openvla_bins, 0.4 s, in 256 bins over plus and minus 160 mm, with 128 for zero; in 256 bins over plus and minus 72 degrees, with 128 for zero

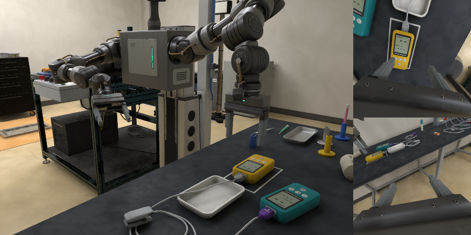R -213 8 920, 40 64 -65, -90 12 -43, 86. L 188 54 745, -1 96 26, -73 -19 66, 86. Camera 352, 0 -96 -28

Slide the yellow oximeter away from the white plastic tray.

128 128 128 128 128 128 199 126 122 133 128 128 128 200
